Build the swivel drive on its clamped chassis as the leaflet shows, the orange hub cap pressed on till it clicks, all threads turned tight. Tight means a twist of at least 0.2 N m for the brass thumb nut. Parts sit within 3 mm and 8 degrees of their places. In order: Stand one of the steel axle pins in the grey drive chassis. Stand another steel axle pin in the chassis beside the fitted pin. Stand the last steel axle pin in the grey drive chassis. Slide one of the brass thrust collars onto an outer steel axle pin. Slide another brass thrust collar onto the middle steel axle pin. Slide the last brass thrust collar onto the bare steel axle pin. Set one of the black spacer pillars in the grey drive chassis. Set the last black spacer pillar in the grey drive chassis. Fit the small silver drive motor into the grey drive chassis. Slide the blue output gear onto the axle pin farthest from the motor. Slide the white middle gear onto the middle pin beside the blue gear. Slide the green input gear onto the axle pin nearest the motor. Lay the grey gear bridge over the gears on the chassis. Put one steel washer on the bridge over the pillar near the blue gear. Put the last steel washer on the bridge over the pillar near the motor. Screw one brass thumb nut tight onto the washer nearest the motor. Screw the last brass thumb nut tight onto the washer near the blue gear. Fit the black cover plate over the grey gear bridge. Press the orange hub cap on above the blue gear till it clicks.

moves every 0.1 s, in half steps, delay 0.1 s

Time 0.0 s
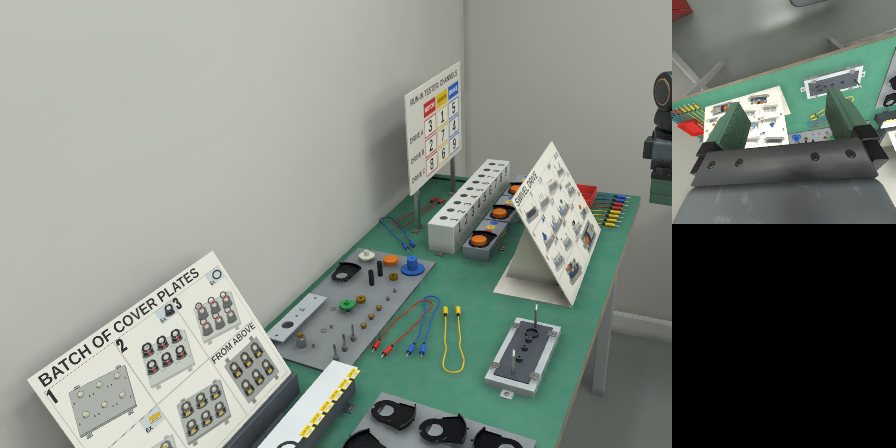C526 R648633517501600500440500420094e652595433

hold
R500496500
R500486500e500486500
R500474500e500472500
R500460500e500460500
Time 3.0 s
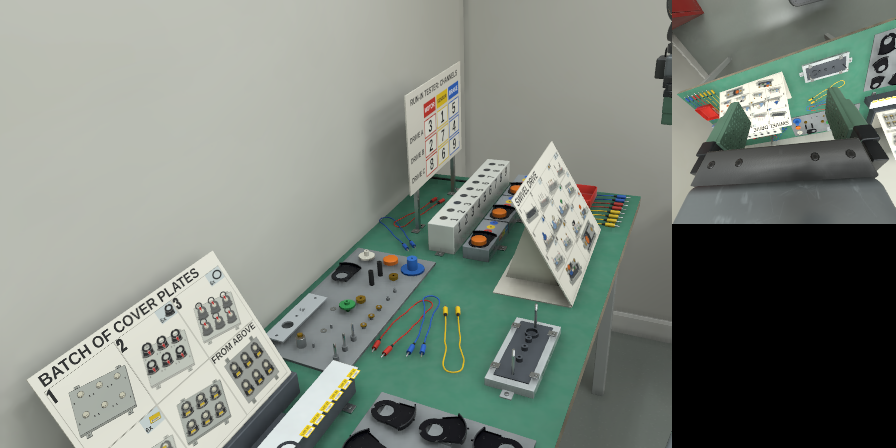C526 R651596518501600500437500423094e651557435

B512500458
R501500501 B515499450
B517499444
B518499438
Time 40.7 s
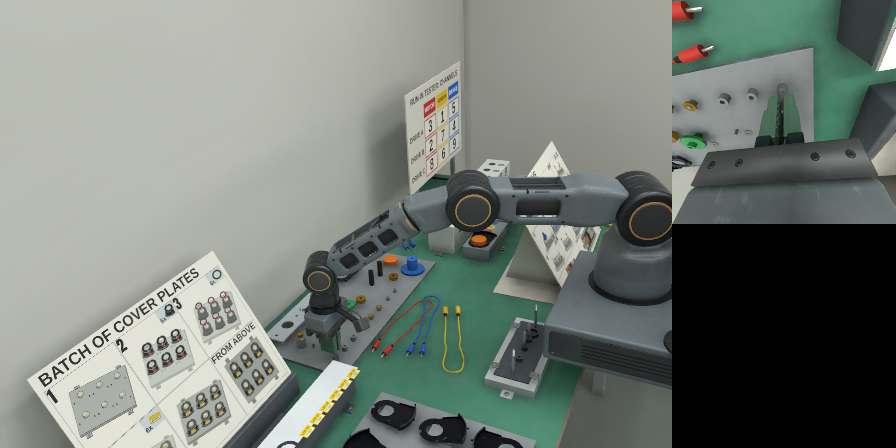C526 R477712524500600501449501414005e553626515

R500470500
R502450499
R507436499
R530428497
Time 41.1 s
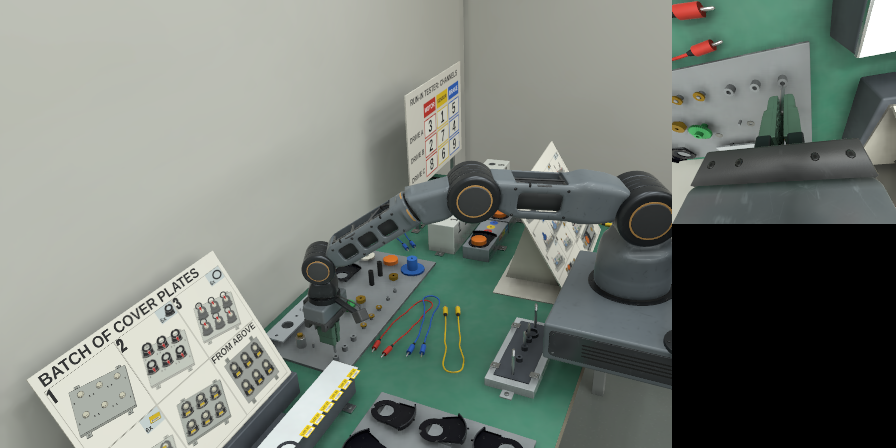C526 R478703524500600501449501414005e555618515

R556432494
R581458490
R598486489
R607502487
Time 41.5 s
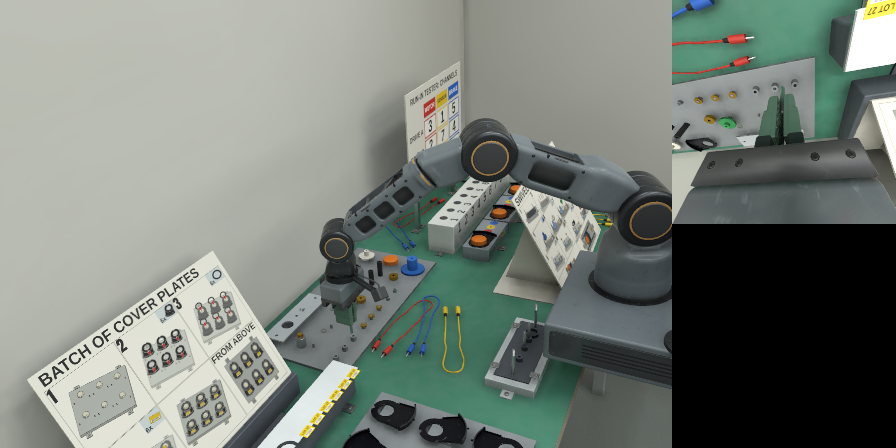C526 R493694522500600501449500414005e563596514

R607504487
R607506487
R605506488
R605506488
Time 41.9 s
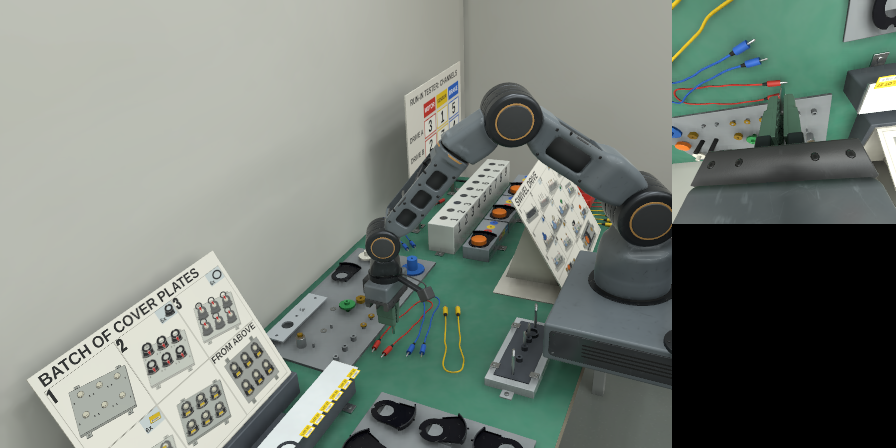C526 R516695519500600501449500414005e573583513

R607506487
R607506487
R605506488
R601504489
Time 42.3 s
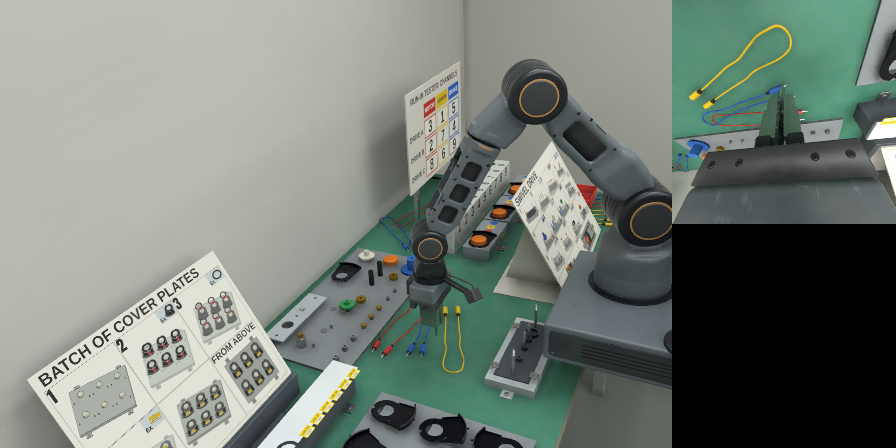C526 R538696516500600500449500414005e582574512

R595504489
R587504490
R575506492
R556510494
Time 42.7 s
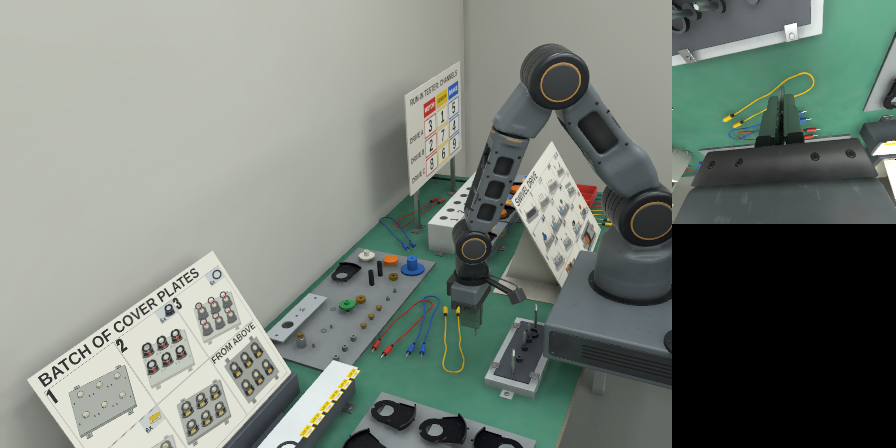C526 R556697513500600500449500414005e589569511

R542516495
R523520497
R509520498
R502514499
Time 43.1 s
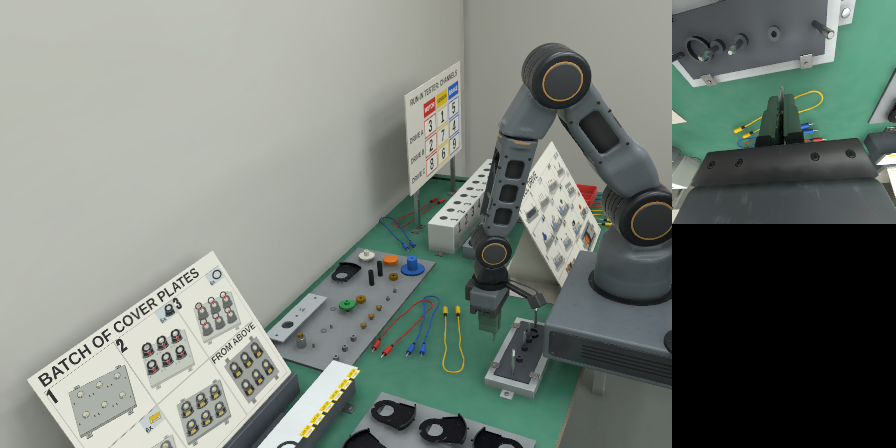C526 R563701512500600500449500414005e588570510

hold
hold
hold
B496500500
B484500500
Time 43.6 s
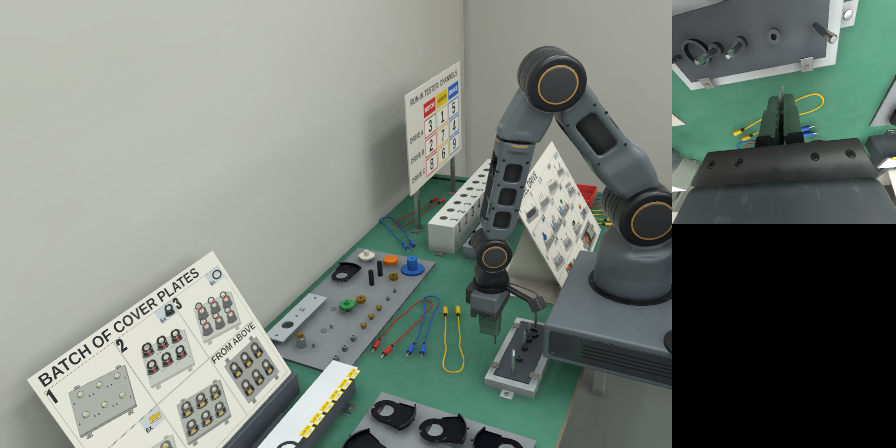C526 R562701512500600500449500414005e587570510

B471500500
B465500500
B473500500
B487500500
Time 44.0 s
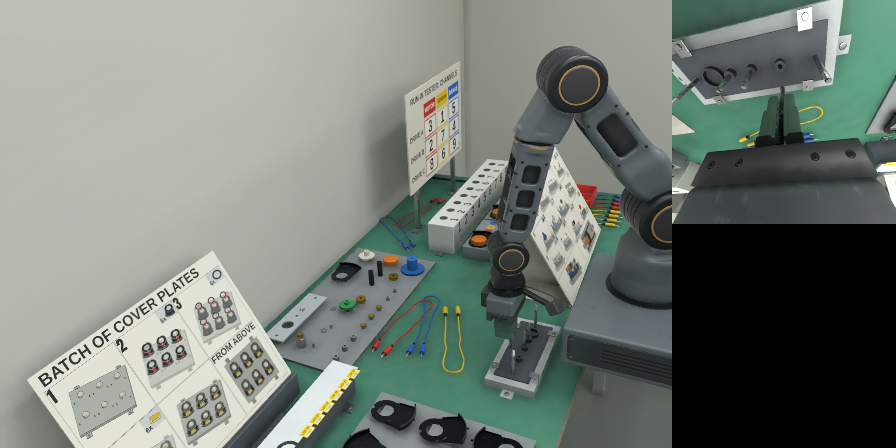C526 R573701506500600500449500414005e598570504

hold
hold
hold
hold
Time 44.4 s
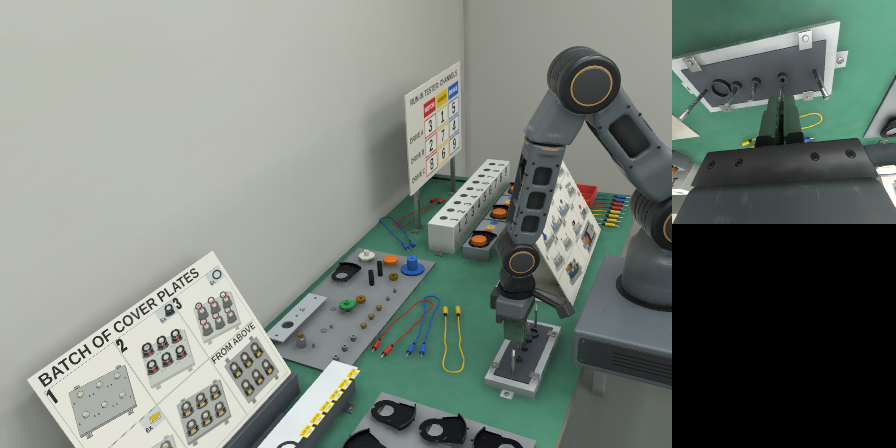C526 R574701505500600500449500414005e598570504

hold
hold
hold
hold
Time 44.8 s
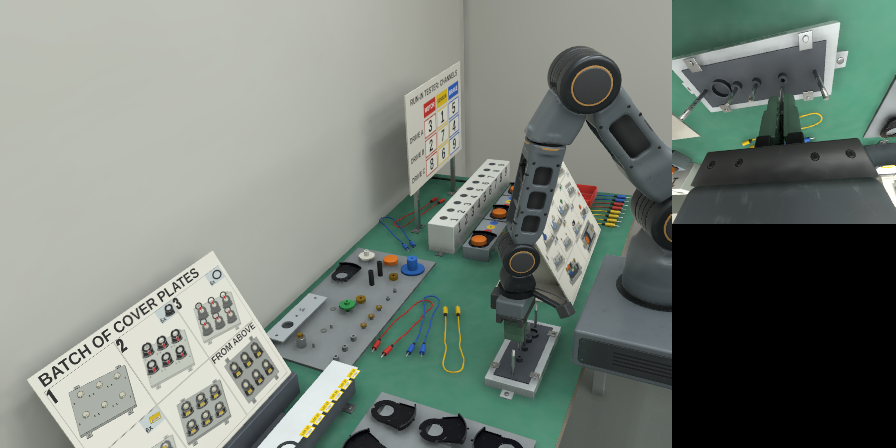C526 R574701505500600500449500414005e598570504

hold
R500514500
R502528499
R500526500
R500518500
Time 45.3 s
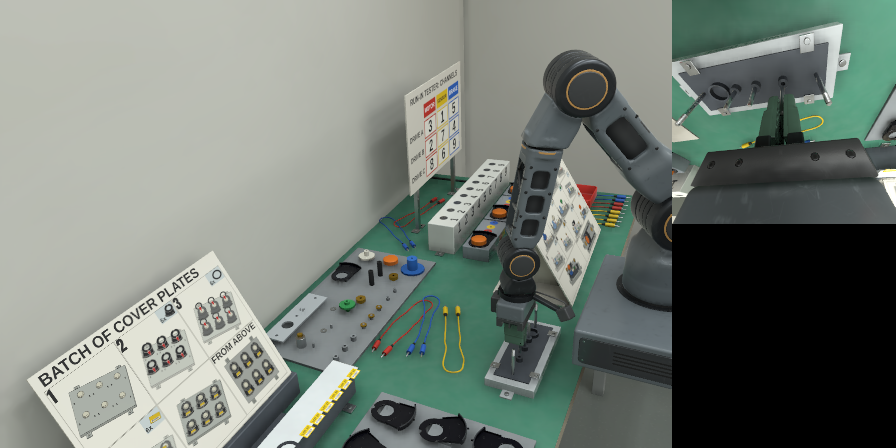C526 R574705505500600500449500414005e594573504

R500516500
R500516500
R500512500
hold
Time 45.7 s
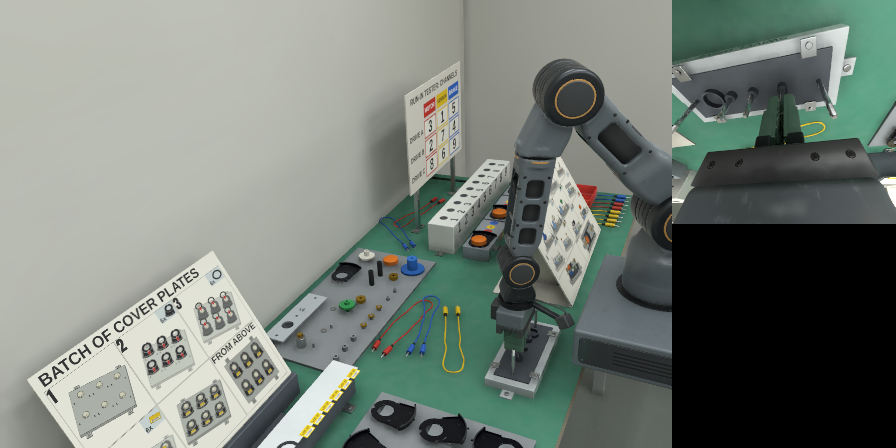C526 R574708505500600500449500414005e591576504

hold
R500502500500500500510
R500502500500500500508
hold
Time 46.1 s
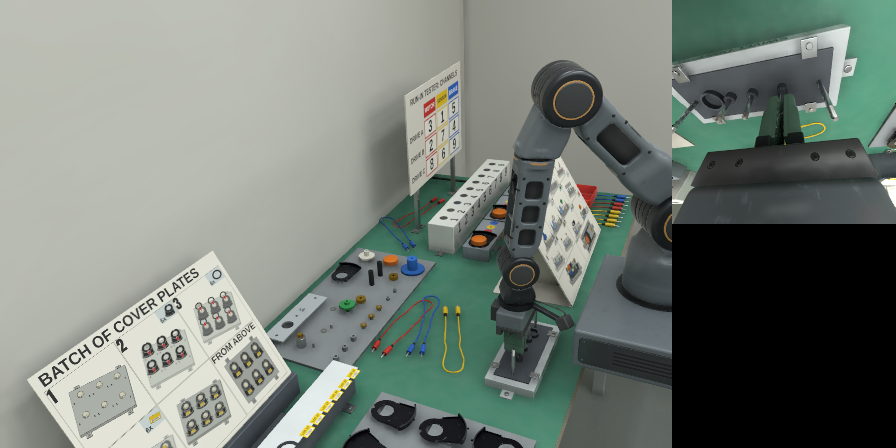C526 R574709505500600500449500414010e591576504

hold
hold
hold
hold
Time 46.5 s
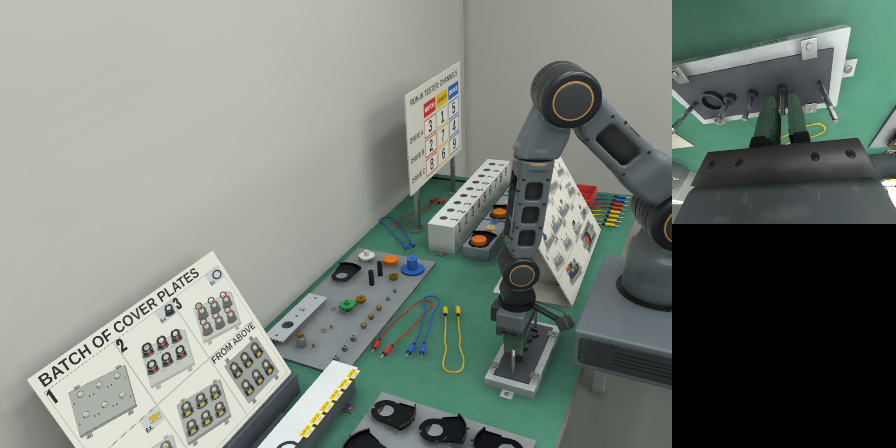C526 R574709505500600500449500414013e591576504

hold
hold
hold
hold
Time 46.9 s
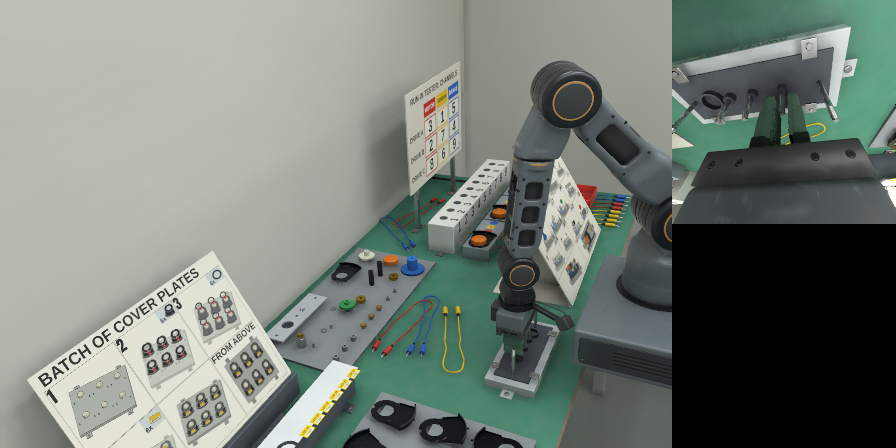C526 R574709505500600500449500414013e591576504

hold
R500486500
R498470501
R492450506
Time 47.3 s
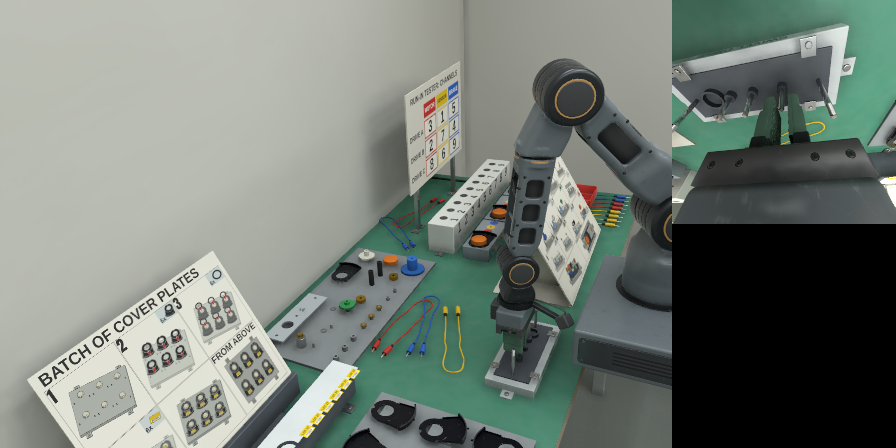C526 R573706505500600500449500414013e594573504

R480442513500500500518
R451454528
R425478541
R410500548
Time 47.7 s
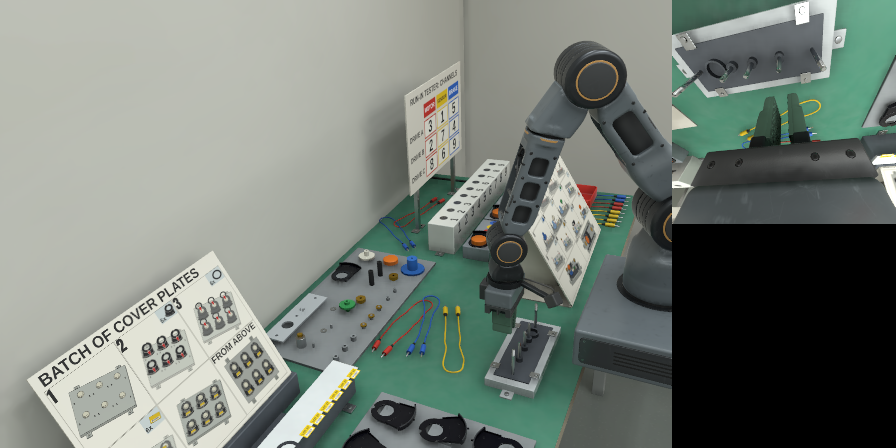C526 R564697511500600500449500414013e599570506

R410510551
R408514552
R407516553
R408516552
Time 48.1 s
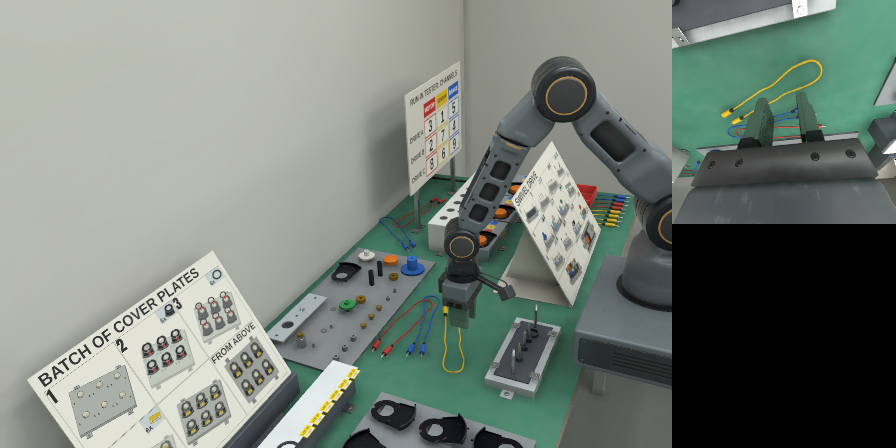C526 R545699522500600500449500414031e589578512

R410514550
R407514550
R408514552
R408516552
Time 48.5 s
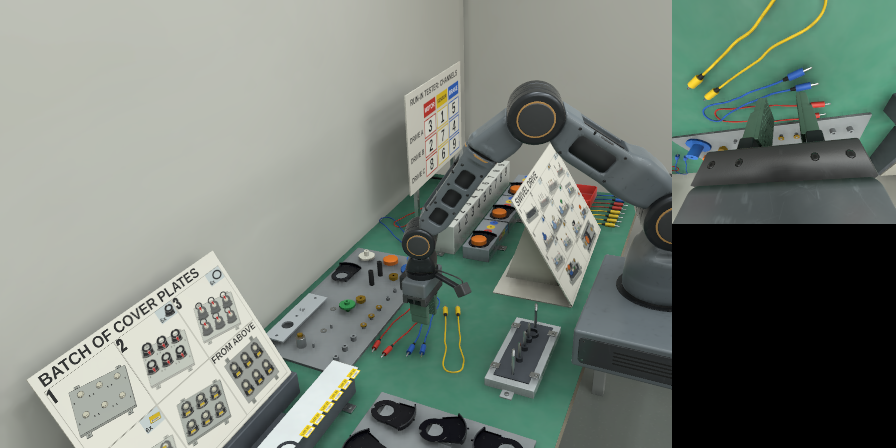C526 R525702533501600500449500414031e580590518

R410514550
R410514548
R415514547
R424514542
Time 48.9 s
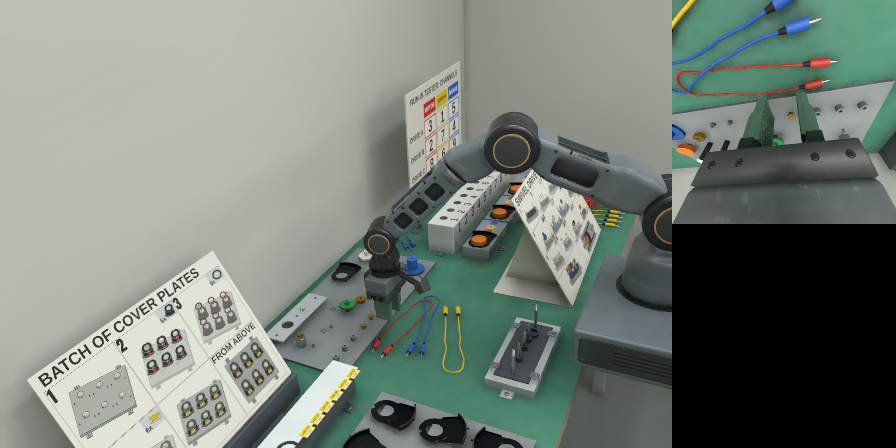C526 R507705544501600500449501414031e572606523

R433514538
R451522526
R468530518
R482530509
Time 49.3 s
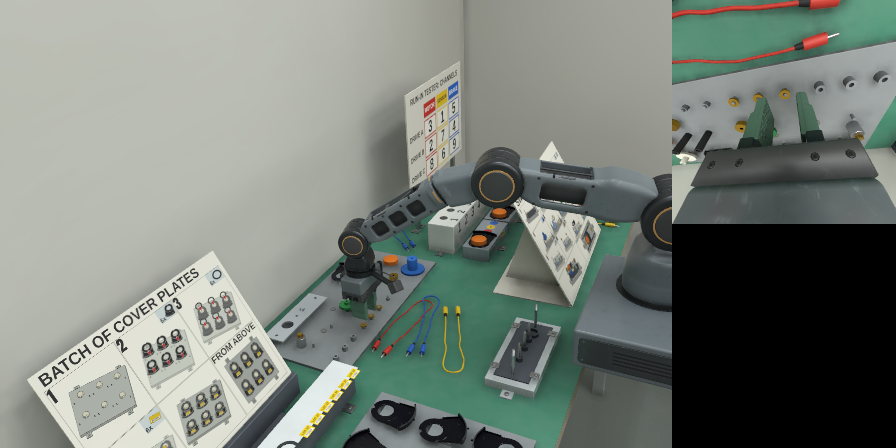C526 R496710551501600500449501414031e568623525

R492524503
R498512501
R500504500
hold
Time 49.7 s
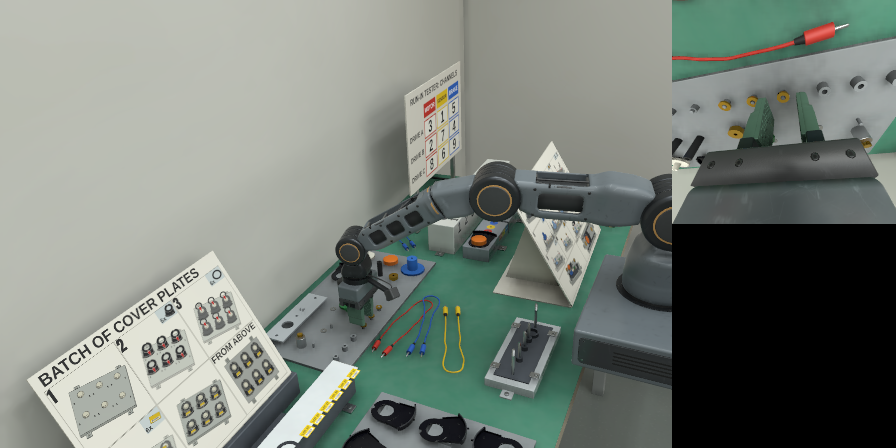C526 R495713551500600500449501414031e568628526

hold
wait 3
R501510502
R501520502
R501524502
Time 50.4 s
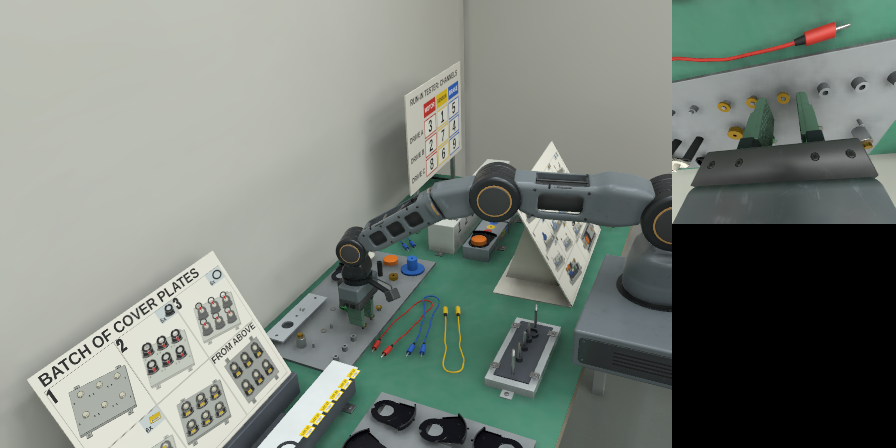C526 R496715551500600500449501414031e568629526

R500518500
R500510500
R500504500
hold
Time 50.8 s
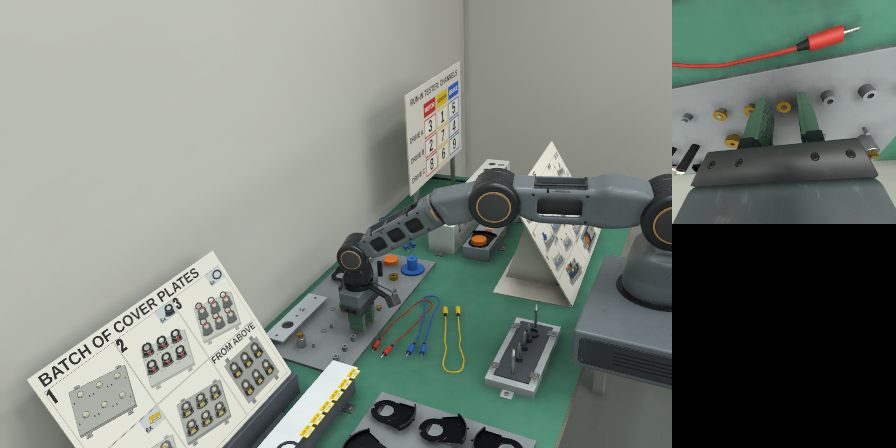C526 R495718551500600501449500414031e568631526

R500500500500500500476
R500500500
hold
hold
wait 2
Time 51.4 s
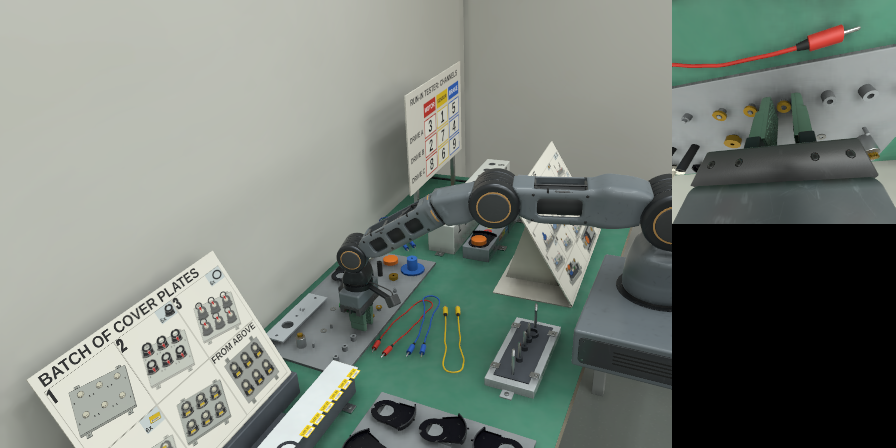C526 R495718551500600501449501414016e568631526

hold
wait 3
R500486500
R504470499
R518456491
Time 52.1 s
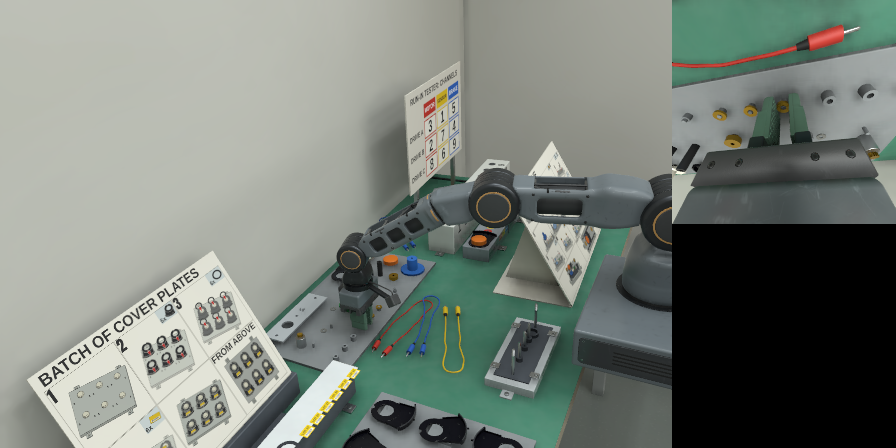C526 R495716551500600501449500414015e568628526

R537452479
R563460463
R585474453
R596484447
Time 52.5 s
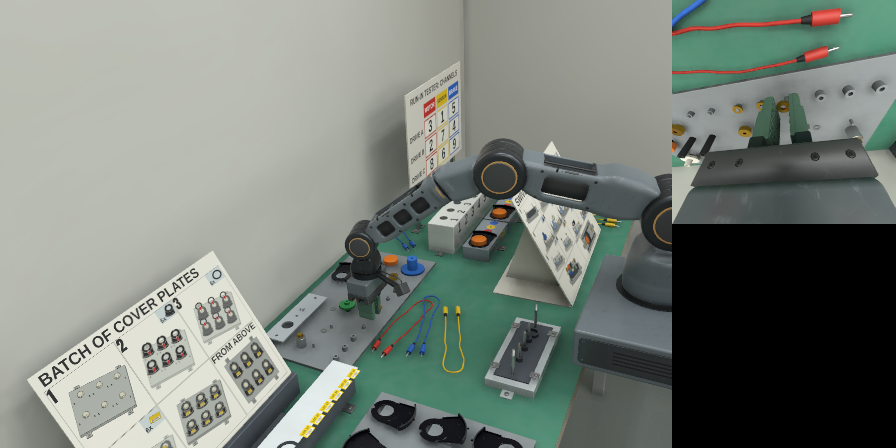C526 R505707546499600501449500414015e572606523

R598486446
R598486446
R596486447
R595486446
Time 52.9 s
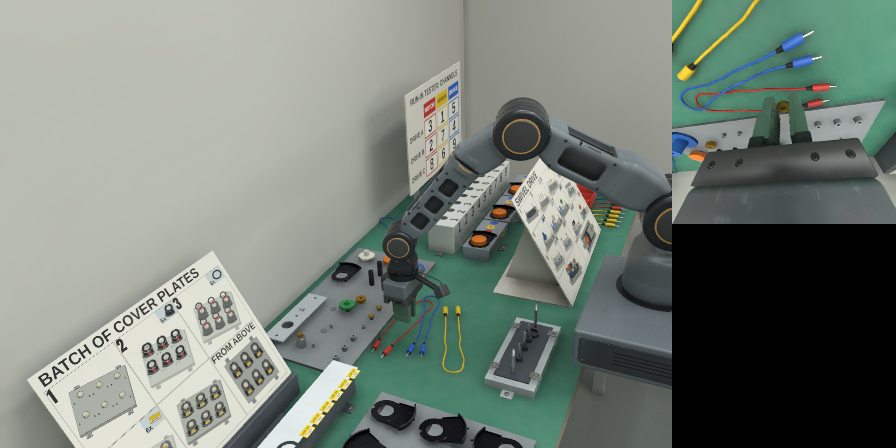C526 R525704534499600501449500414015e581589517

R595488446
R596488447
R596486447
R592486448
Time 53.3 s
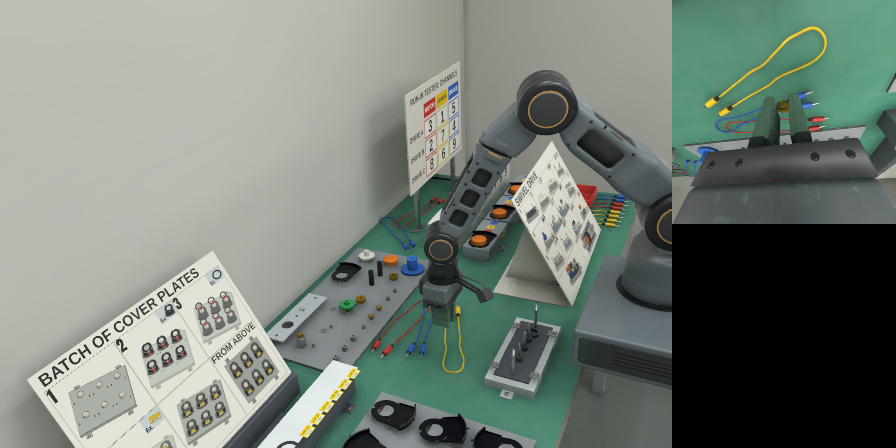C526 R545701522499600501449500414015e590578512

R587488452
R579490455
R567492462
R553498471
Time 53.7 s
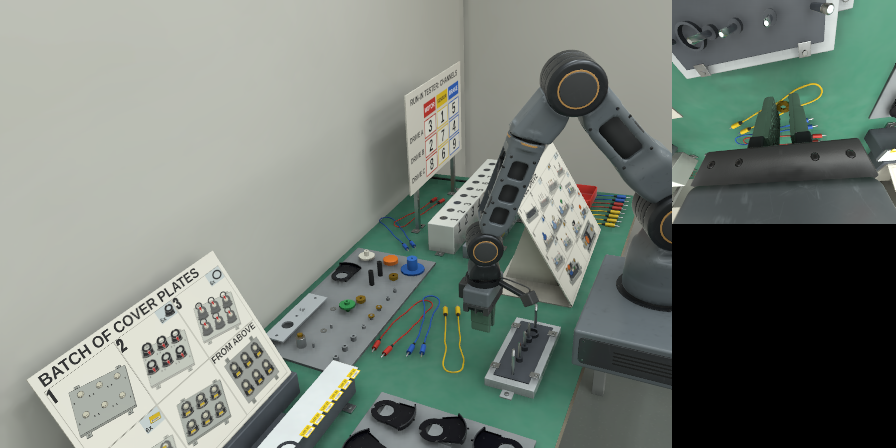C526 R563699512500600501449500414015e598571506

R541506478
R523516487
R508520494
R502514499
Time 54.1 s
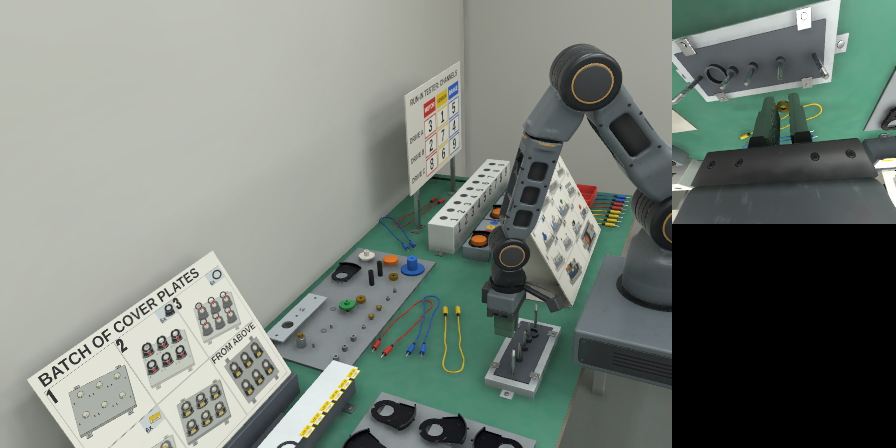C526 R570700508500600500449500414015e597571505

hold
hold
B499500500
B493500500
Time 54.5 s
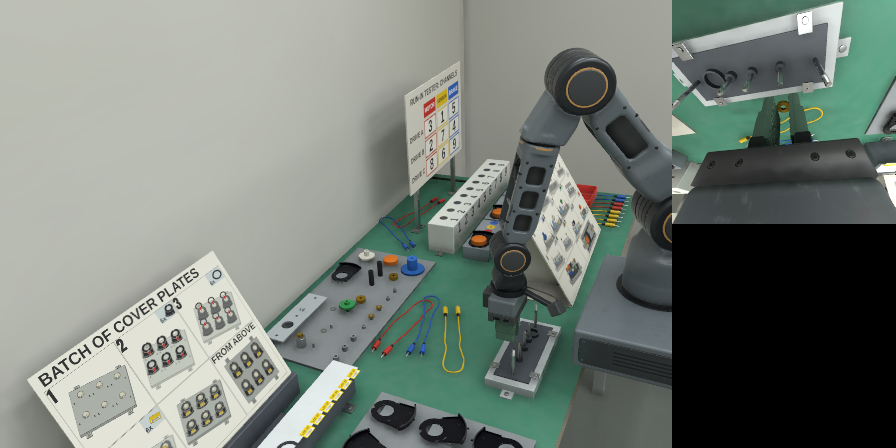C526 R570702508500600500449500414015e597571505

B485500500
B482500500
B489500500
hold
